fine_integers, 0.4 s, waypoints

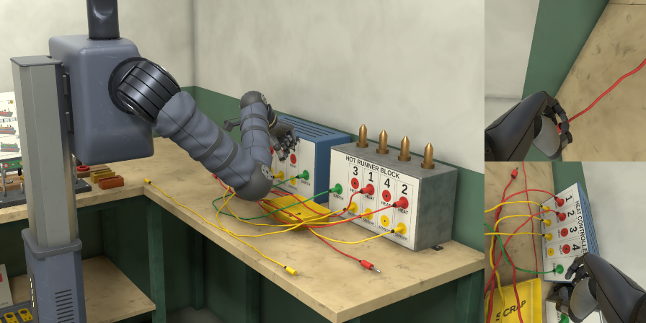R 576 20 1004, 32 -33 -89, 70 72 -1, 8, tips 17 31 107, 18 63 108, 6 44 74, -10 40 66, -21 39 59. L 494 695 961, -10 51 -86, -98 -20 -1, 0, tips 18 -39 106, 19 -51 108, 6 -44 66, -10 -41 58, -21 -40 53. Base. Camera -403 -1475 1542, 46 84 -29, 87 -49 0
57610,1983,100395,10080,24927,-2623,767,1750,3080,10661,1777,6329,10764,615,4366,7371,-955,4042,6641,-2125,3882,5921,49440,69477,96096,-21210,17248,5877,0,1753,-3868,10625,1945,-5065,10818,615,-4353,6570,-954,-4057,5817,-2134,-4029,5284,0,0,0

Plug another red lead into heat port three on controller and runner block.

57951,4654,99895,11525,24290,-2907,748,1699,3061,10659,1728,6382,10781,613,4394,7360,-958,4044,6656,-2068,3861,5884,40504,69869,97096,-22202,16305,6224,0,1769,-4429,10351,2053,-4561,10505,614,-4360,6884,-994,-4108,6168,-2134,-3974,5548,52,0,1
